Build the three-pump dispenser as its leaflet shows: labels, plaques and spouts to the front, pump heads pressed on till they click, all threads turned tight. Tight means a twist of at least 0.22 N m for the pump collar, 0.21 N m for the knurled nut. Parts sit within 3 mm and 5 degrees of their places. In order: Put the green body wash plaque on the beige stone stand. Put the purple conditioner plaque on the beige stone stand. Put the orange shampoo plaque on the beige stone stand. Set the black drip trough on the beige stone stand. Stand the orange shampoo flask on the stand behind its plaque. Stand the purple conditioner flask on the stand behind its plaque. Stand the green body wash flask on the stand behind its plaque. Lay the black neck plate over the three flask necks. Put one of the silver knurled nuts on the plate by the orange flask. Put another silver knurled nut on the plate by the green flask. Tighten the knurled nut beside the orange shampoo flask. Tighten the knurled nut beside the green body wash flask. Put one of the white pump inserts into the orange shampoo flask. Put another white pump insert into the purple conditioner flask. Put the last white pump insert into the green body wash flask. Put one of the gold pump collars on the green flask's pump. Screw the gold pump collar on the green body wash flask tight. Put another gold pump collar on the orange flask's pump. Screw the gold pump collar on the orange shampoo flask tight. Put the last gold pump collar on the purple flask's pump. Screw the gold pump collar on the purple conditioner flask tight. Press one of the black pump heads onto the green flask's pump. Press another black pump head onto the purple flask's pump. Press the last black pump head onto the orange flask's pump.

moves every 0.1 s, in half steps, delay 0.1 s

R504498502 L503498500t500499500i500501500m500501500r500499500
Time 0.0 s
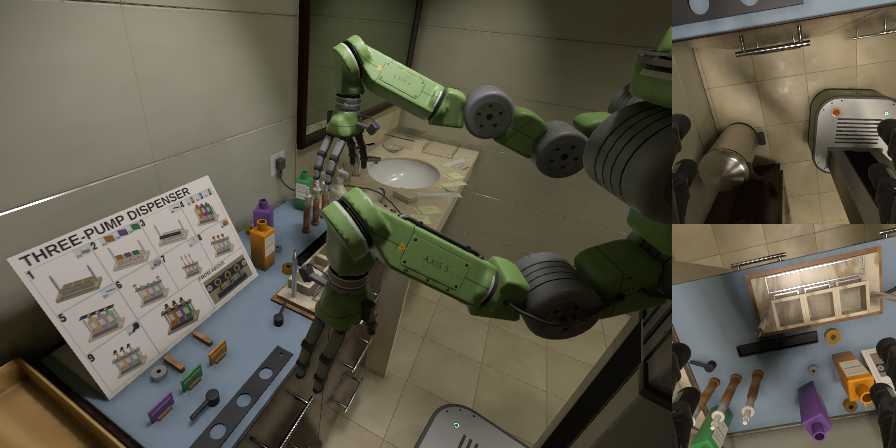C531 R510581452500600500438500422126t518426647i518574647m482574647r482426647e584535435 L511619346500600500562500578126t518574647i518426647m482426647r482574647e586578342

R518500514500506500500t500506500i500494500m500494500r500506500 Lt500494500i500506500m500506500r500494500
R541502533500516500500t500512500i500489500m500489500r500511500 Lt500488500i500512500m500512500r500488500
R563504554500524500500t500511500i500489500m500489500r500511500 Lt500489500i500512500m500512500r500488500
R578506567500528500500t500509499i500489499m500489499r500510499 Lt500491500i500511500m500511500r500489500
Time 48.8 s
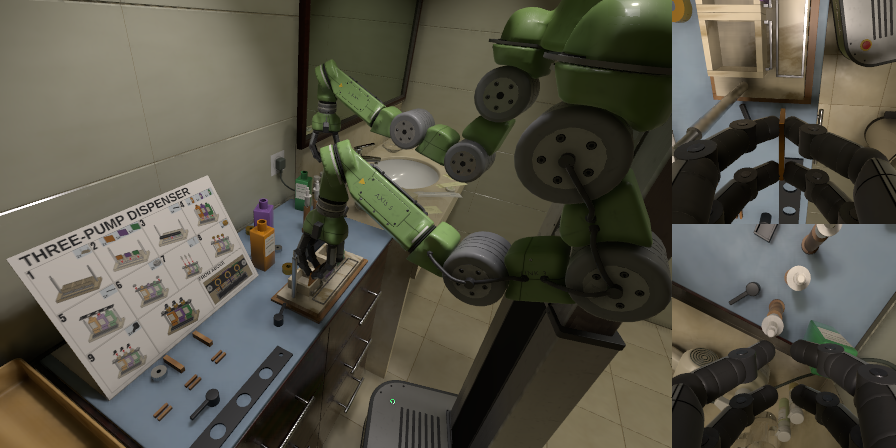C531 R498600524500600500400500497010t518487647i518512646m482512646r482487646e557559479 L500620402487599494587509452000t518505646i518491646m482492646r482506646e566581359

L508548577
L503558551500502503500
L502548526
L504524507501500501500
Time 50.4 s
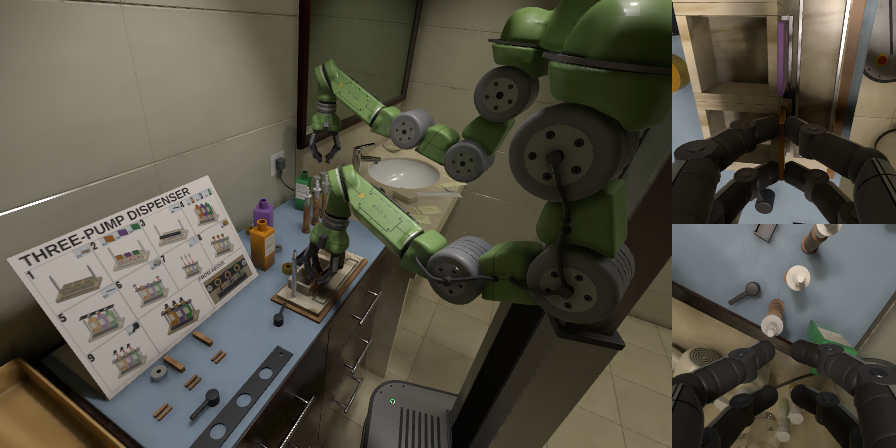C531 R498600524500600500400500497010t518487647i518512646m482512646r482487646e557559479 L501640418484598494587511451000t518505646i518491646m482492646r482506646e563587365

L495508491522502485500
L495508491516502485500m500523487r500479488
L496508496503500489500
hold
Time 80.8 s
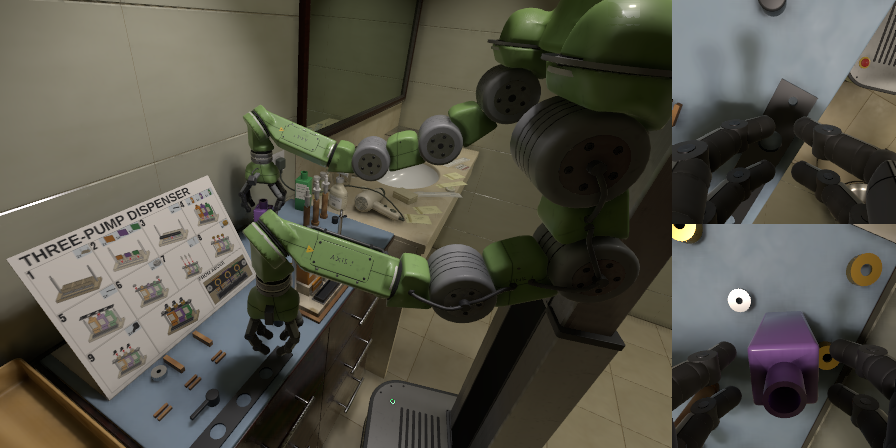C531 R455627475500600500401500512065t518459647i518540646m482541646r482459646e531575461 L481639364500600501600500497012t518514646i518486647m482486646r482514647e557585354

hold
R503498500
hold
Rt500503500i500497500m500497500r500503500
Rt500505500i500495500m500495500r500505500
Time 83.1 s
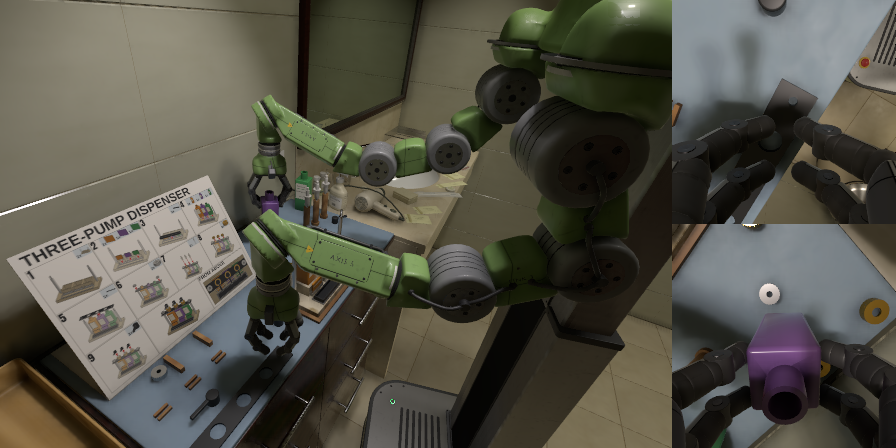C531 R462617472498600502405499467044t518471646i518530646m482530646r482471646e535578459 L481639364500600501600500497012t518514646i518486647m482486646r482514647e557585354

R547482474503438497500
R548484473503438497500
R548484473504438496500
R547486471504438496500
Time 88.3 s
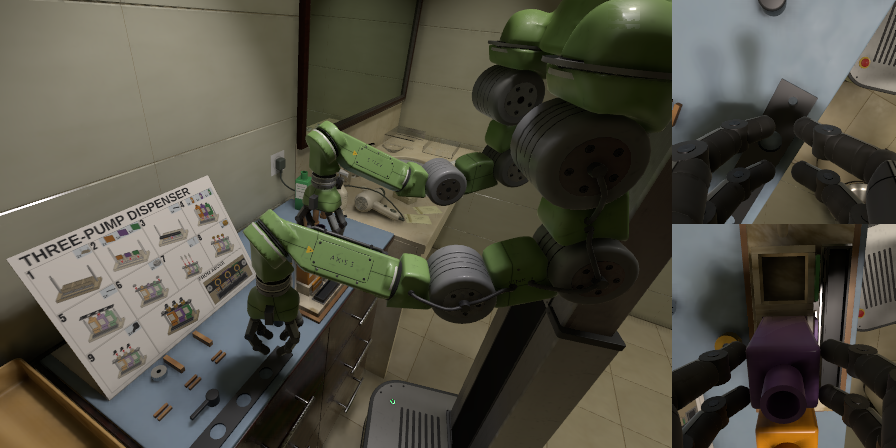C531 R499622436500600501588501453052t518466646i518534646m482534646r482467646e573581445 L481639364500600501600500497012t518514646i518486647m482486646r482514647e557585354

Rt500496500
Rr500499500
hold
R501492499
R501468499500504500500
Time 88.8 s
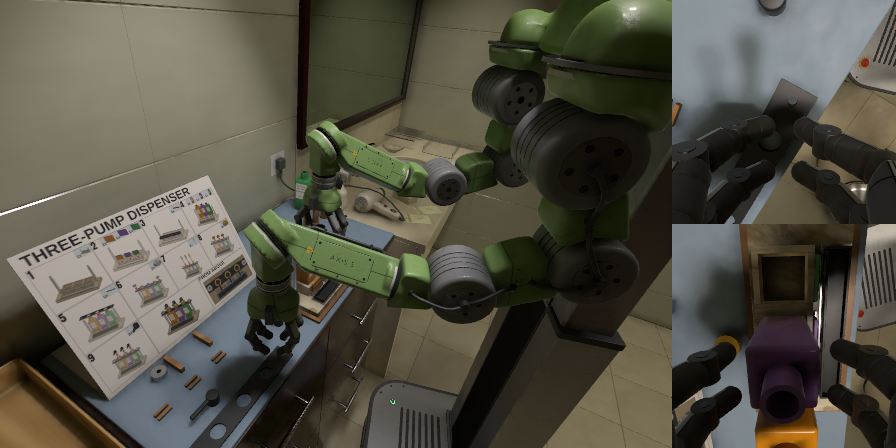C531 R499622436500600501588501453065t518459646i518540646m482540646r482459646e573581445 L481639364500600501600500497012t518514646i518486647m482486646r482514647e557585354

R501440504500510500500
R490424522500522500500
R477426546500532500500
R463452569500536500500
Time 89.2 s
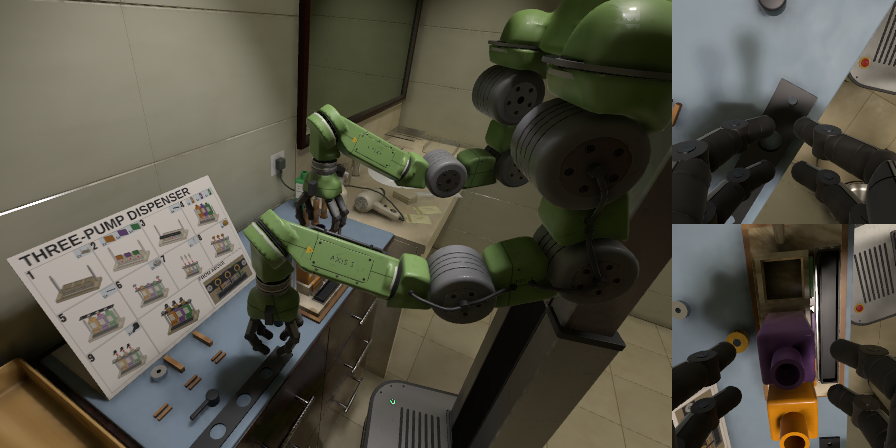C531 R499613437500600501585501448065t518459646i518541646m482541646r482459646e571574445 L481639364500600501600500497012t518514646i518486647m482486646r482514647e557585354

R455480587500538500500
R459496600500538500500
R465498605500538500500
R475498606501538501500e467490541
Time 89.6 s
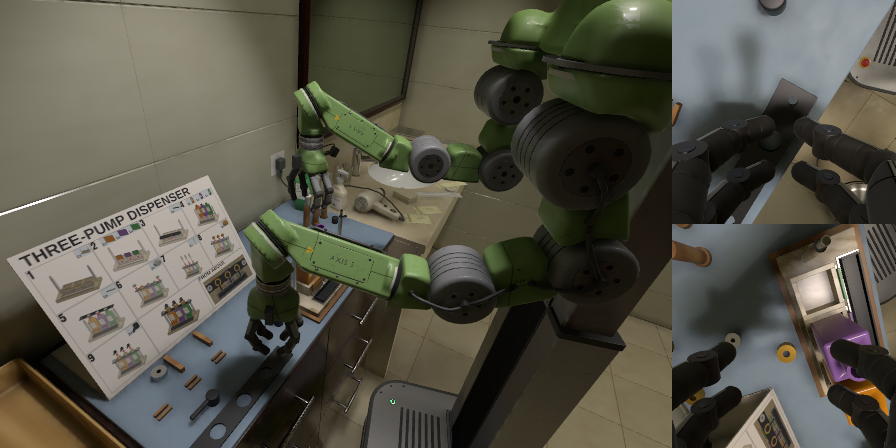C531 R489605456500600500565500424065t518459646i518541646m482541646r482459646e562569450 L481639364500600501600500497012t518514646i518486647m482486646r482514647e557585354

R482498605501536501500e477478540 Le499500501
R485500605501536501500e475478544
R482500605503538503500e469486547
R481500607503538503500e468490548
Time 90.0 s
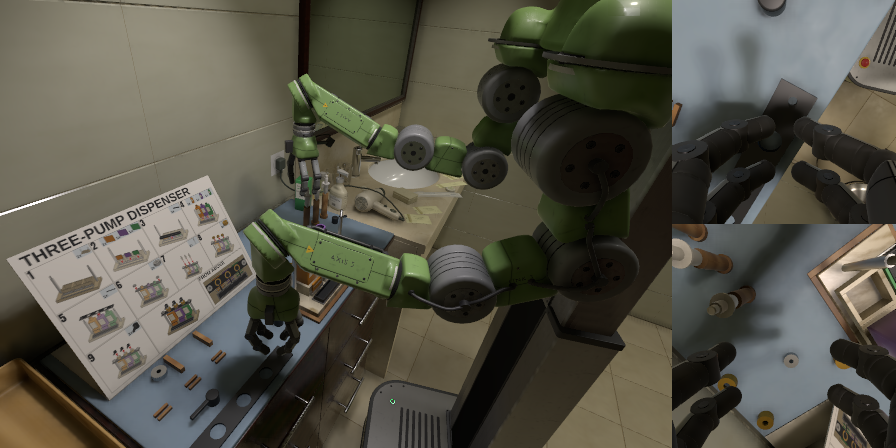C531 R484605479501600500542499409066t518459646i518541646m482541646r482459646e555564459 L481639364500600501600500497012t518514646i518486647m482486646r482514647e557585354

R482500608501538501500
R484500607501538501500
R488498606501536501500
R496498606501536501500
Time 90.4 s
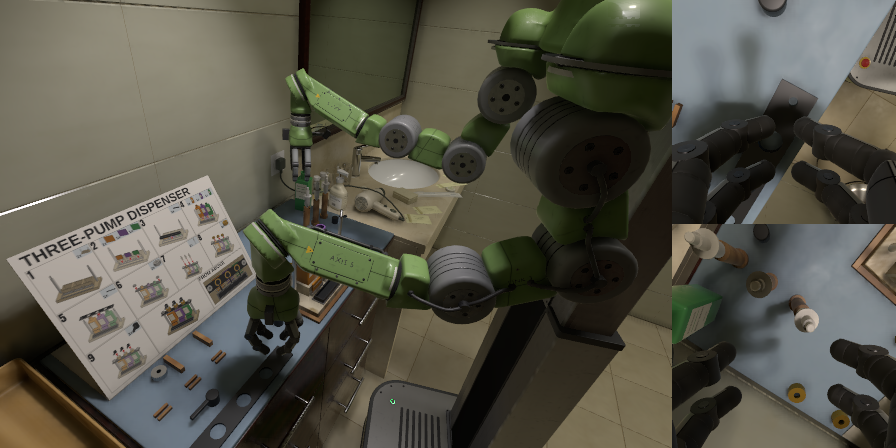C531 R480605499501600500518500402066t518459646i518541646m482541646r482459646e547562471 L481639364500600501600500497012t518514646i518486647m482486646r482514647e557586354

R504500605503538503500
R511510604503538503500
R515522594501536501500
R514542563501530501500
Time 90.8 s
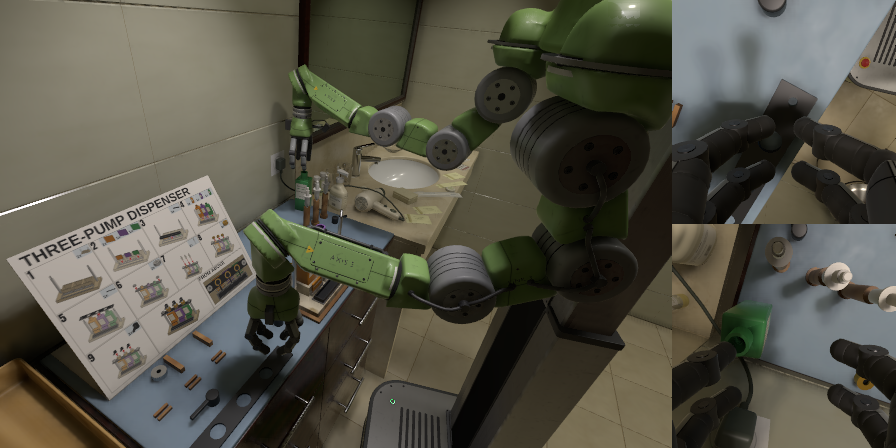C531 R479606525500600500486500401066t518459646i518541646m482541646r482459646e543559484 L481639364500600501600500497012t518514646i518486647m482486646r482514647e557586354

R508556530501522501500
R504540507501512501500
R501512499
hold
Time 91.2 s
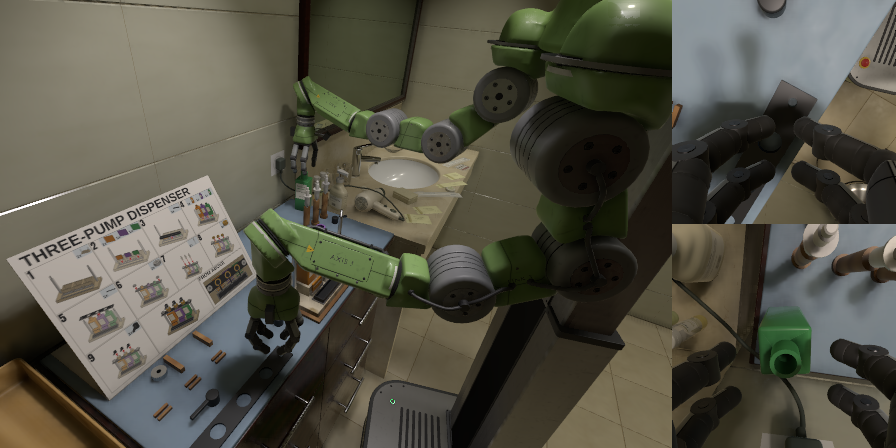C531 R481615535500600499469499405066t518459646i518541646m482541646r482459646e543563489 L481639364500600500600500497012t518514646i518486647m482486646r482514647e557586354

R502498496501500501500
hold
R501504499
R503534497
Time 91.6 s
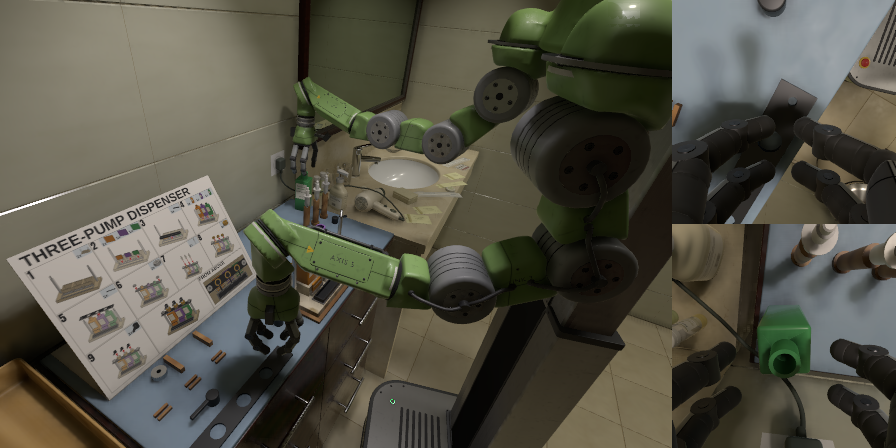C531 R481615534500600500469500405066t518459646i518541646m482541646r482459646e543563489 L481639364500600501600500497012t518514646i518486647m482486646r482514647e557586354

R502562496501498499500
R502564496
R501544499
R503522497
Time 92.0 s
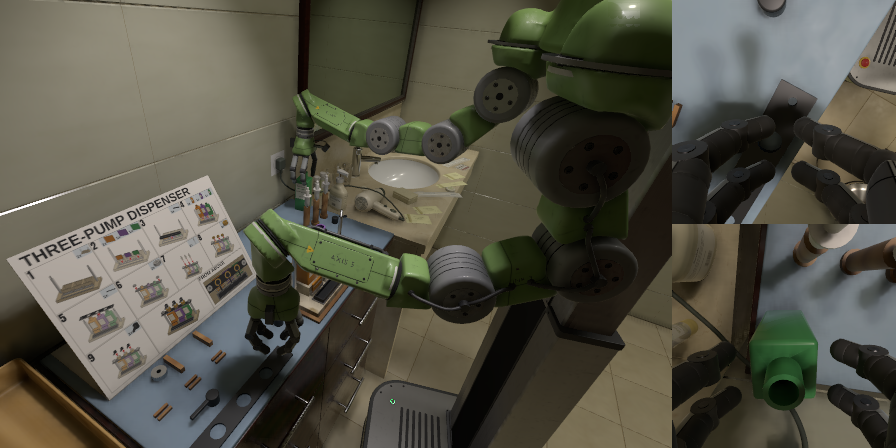C531 R481626534501600500470501405066t518459646i518541646m482541646r482459646e543568488 L481639364500600500600500497012t518514646i518486647m482486646r482514647e557586354

hold
hold
hold
hold
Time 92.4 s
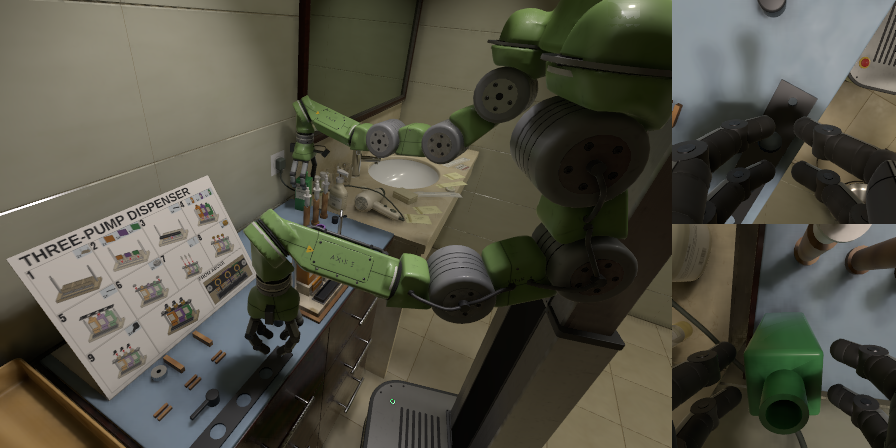C531 R481629534500600501470501405066t518459646i518541646m482541646r482459646e543569488 L481639364500600500600500497012t518514646i518486647m482486646r482514647e557586354

hold
hold
R502496496
hold
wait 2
